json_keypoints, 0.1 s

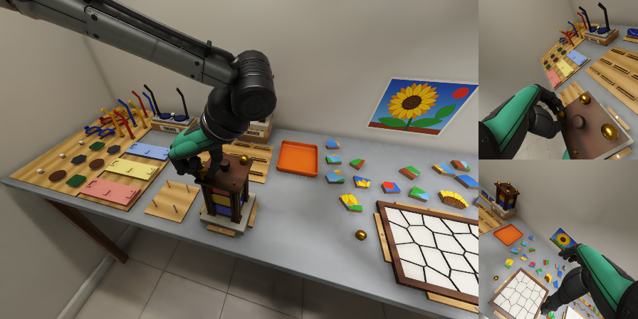R 408 -364 418, 1 0 -100, 100 -1 1, 96, tips 15 -12 123, 21 106 124, 4 106 125, -13 107 122, -28 104 102. L 418 131 178, 0 0 -100, -22 -98 0, 13, tips 15 -33 124, 24 -61 125, 6 -61 125, -10 -41 63, -21 -40 56. Base. Head 9 33. Camera 161 13 461, 72 13 -68, 15 -99 -3
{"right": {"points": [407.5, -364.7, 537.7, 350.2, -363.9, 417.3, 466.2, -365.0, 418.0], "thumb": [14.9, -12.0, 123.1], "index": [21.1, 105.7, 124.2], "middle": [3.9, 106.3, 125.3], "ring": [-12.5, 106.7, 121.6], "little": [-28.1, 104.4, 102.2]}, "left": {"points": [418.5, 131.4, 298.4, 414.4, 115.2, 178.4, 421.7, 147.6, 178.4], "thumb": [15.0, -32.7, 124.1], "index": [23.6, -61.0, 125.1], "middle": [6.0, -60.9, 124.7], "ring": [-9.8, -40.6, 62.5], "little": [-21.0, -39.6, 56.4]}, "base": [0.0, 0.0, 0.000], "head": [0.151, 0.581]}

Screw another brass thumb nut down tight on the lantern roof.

{"right": {"points": [407.4, -363.9, 537.9, 350.2, -363.3, 417.5, 466.2, -364.4, 418.3]}, "left": {"points": [418.8, 132.5, 298.6, 411.7, 125.2, 178.7, 425.1, 140.1, 178.6], "thumb": [17.3, -55.5, 115.0], "index": [21.7, -49.1, 120.7], "middle": [5.9, -51.5, 120.3], "ring": [-9.8, -40.6, 60.3], "little": [-20.5, -39.6, 54.4]}, "base": [0.1, 0.0, 0.000]}
